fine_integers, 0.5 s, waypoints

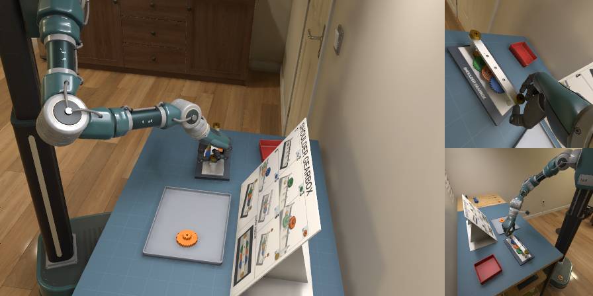R 431 -332 62, 0 0 -100, 100 9 0, 18, tips 17 24 107, 17 70 108, 6 43 74, -10 40 66, -21 40 59. Base. Camera 84 -1275 801, 30 77 -57, 94 -32 7
43126,-33189,6180,-21191,-23129,-31,1789,1746,2375,10666,1749,6993,10810,630,4335,7439,-969,4032,6599,-2134,3969,5883,0,0,0

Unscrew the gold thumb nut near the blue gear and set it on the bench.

42942,-33207,6287,-30448,-7884,54,1814,1773,2388,10663,1748,6998,10806,631,4325,7376,-971,4040,6567,-2114,3869,5993,-6,-1,-2
